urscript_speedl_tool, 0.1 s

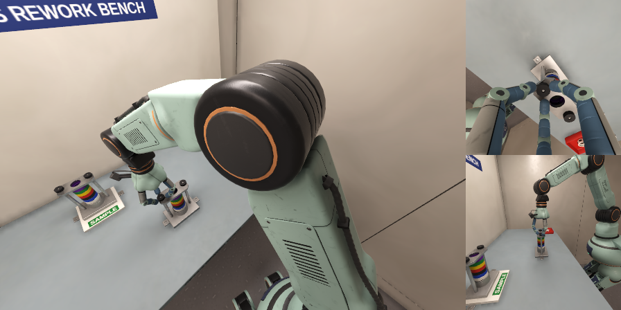R -246 493 302, -1 100 1, 42 -1 91, 28, tips 0 -22 147, 19 8 147, -19 13 147. Base. Camera 1515, 0 70 71, 100 0 0

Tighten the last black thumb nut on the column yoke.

speedl(in_tool([-0.044, 0.078, -0.124, 0.00, 0.00, 0.00]), a=5)
rq_move(108)
set_thumb([0.000, -0.115, 0.005])
set_index([0.097, 0.062, -0.001])
set_middle([-0.099, 0.054, 0.004])
set_base([0.000, 0.000, 0.00])
